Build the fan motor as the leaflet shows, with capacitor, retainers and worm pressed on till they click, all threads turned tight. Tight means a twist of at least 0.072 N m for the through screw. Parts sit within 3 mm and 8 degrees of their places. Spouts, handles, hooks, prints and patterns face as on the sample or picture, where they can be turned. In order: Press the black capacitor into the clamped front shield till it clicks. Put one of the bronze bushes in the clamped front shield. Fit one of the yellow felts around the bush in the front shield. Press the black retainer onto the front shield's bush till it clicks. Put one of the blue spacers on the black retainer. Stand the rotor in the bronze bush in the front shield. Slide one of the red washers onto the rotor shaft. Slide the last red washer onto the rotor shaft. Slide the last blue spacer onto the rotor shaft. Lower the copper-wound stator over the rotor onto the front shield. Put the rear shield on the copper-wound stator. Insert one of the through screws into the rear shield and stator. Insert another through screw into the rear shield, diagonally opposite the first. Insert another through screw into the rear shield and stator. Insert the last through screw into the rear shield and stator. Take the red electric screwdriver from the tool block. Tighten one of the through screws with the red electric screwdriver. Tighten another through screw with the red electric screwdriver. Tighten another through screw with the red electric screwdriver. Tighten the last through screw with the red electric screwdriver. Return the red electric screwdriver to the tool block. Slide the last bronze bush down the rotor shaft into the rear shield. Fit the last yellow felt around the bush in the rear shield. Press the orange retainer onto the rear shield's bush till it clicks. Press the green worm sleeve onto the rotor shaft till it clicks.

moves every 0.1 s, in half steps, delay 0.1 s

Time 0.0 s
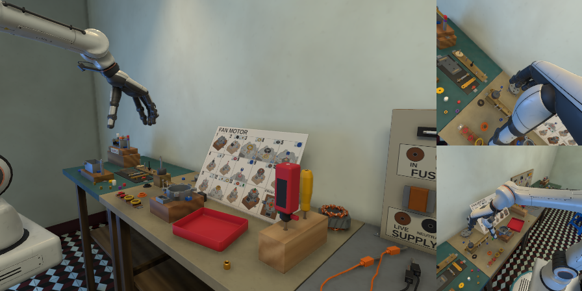C509 R411516496500600499556501583136t521485675i530648677m506649678r482650673l460647646e346449376

hold
B499496500
B497485500
R502498497 B493470500
B491457500
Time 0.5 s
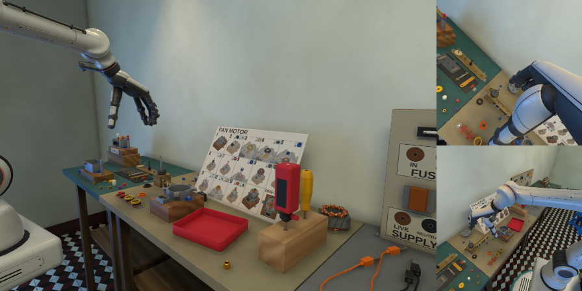C509 R413516493500600499556501583136t521485675i530648677m506649678r482650673l460647646e348449374

B489448501
B488445501
B488445500
B489451500
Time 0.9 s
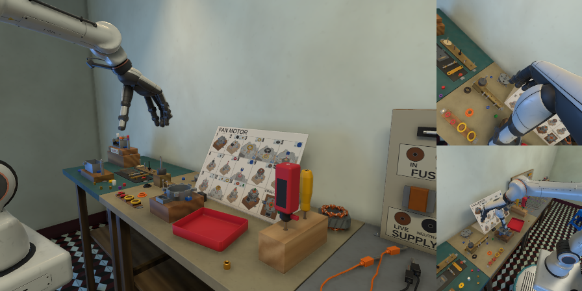C509 R430515476500600499556501583136t521484675i530648677m506649678r482650673l460647646e363449358

B491460500
B494472500
B497486500
hold
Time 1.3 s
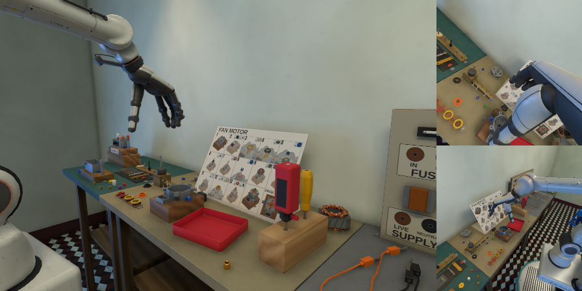C509 R441515463499600499556501583136t521484675i530648677m506649678r482650673l460647646e376449345

hold
hold
hold
hold
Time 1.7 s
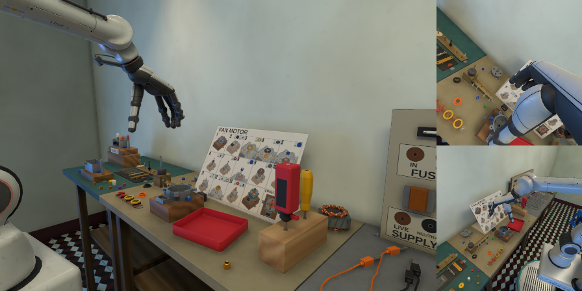C509 R441515464500600499556501583136t521484675i530648677m506649678r482650673l460647646e376449344

Ri499500500m500496500
Ri497500500m500472496r500482502l500495503
Ri494500500m501433475r500445491l503462510
Ri493500499m502422441r502414454l509421491
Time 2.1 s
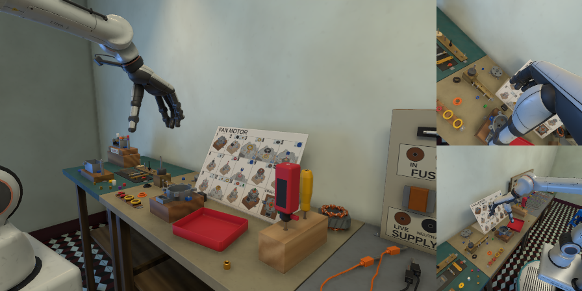C509 R441515464500600499556501583133t521485675i528648677m506630676r482639674l460644648e376449344

Rm503446436r504429429l510416450
Rm502480456r502468437l505450434
Rm501497483r501494470l501488450
Rm500500495r501500493l500501483
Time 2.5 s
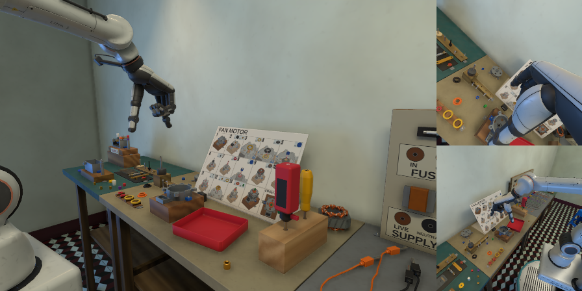C509 R441515464500600499556501583097t521484675i522643678m509562609r485557602l469553597e376449344

Rt500501500i500501500m500500498r501500494l501502493
R509510501500492500500t500506501i500495500
R521526504499482497500t500511501i500490500
R533542508499474497500t500515501i500488500
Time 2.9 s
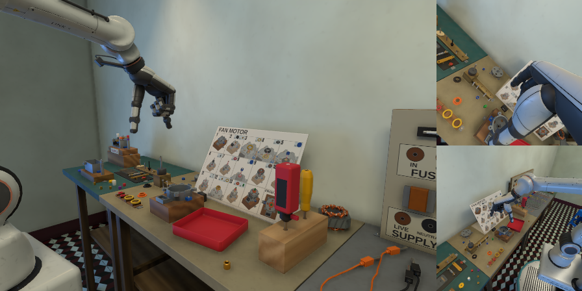C509 R442517464500600499552501585091t522488676i522640678m509562606r486557595l470556585e376449345

R539548510499468497500t499513501i499489500
R541554509499466497500t499512500i499488500
R543554510500466496500t500512500i500489500
R543554510502464497500t500510500i500489500
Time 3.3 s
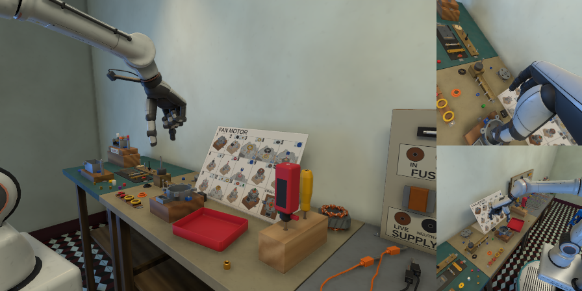C509 R450528466503600498530501595066t521505677i521624678m509562606r486557594l470556584e380447353

R543554510502464497500t500511500i500489500
R543556510500464496500t500510500i500489500
R541554509502464497500t500509500i500488500
R542556507503464495500t500510500i500489500
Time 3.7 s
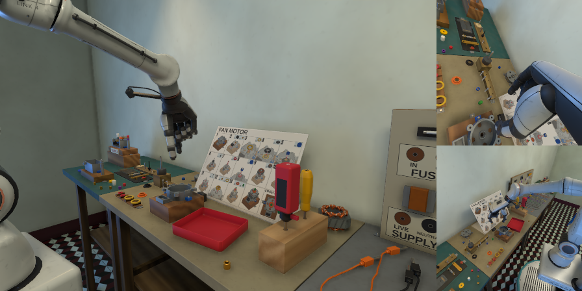C509 R460540469506600499502501600046t521518677i521610678m509562606r486557594l470556584e390447364

R542554507503464495500t500510500i500494500
R541556509502464497500t500510500i500496500
R541554509502464497500t501504499i501492499m500500499r500500499l500500499
R540554508502464497500t500499500i500499500m500501500r499500500l501500500
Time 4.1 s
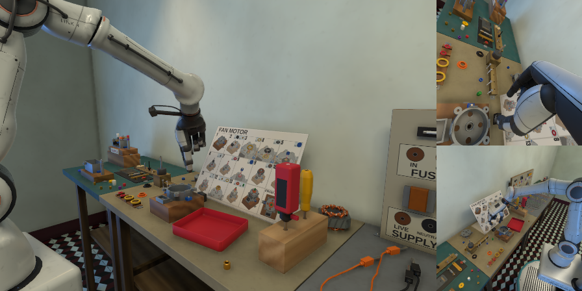C509 R469553472508600503474499597030t521530677i522602678m509562606r486557594l470556584e403451375

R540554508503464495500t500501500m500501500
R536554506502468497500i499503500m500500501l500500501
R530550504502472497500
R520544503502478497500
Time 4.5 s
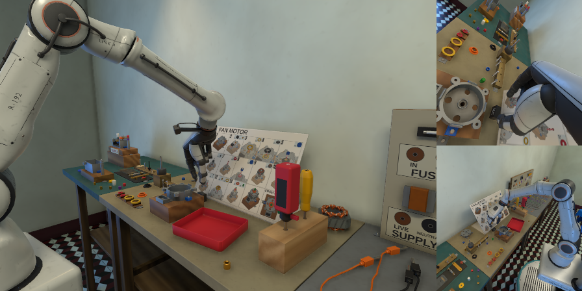C509 R478565474509599507450499586029t521531677i522601678m509562606r485557594l470556585e417457384

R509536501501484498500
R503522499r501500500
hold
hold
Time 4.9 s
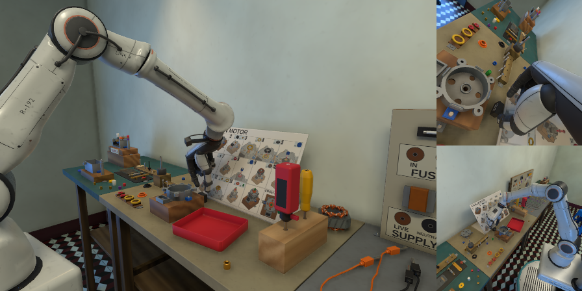C509 R480572474509599509441499581028t521531677i522601678m509562606r486557594l469556585e424462389

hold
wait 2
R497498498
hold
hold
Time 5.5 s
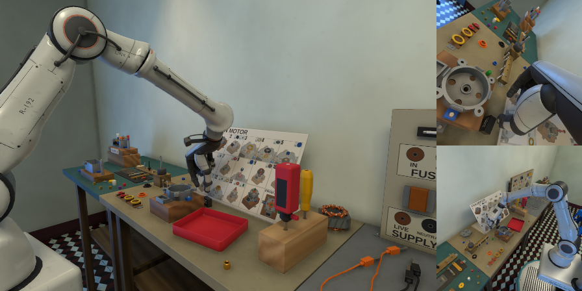C509 R480572474510599509442499581028t521531677i522601678m509562606r486557594l469556585e424462389

R509490482497500505500
R519486465494502510500
R525484455493504515500
R524490456492504514500
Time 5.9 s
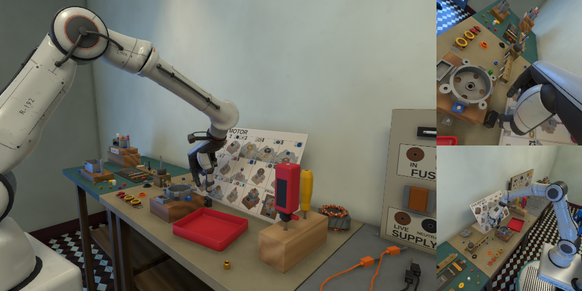C509 R482570469505600506442498582028t521531677i522601678m509562606r486557594l469556585e425462388

R518502467494502510500
R509512482497502505500
R504512490
R498502496497500501500
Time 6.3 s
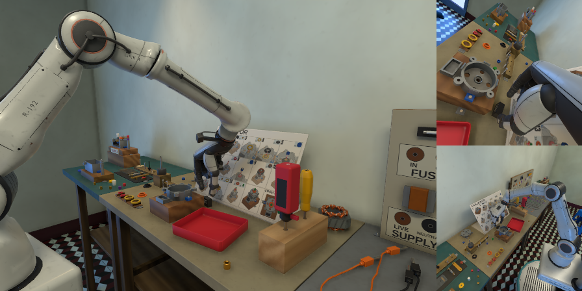C509 R485571463498600503444497583028t521531677i522601678m509562606r486557594l469556585e429464387

hold
hold
R500514500
R500528500
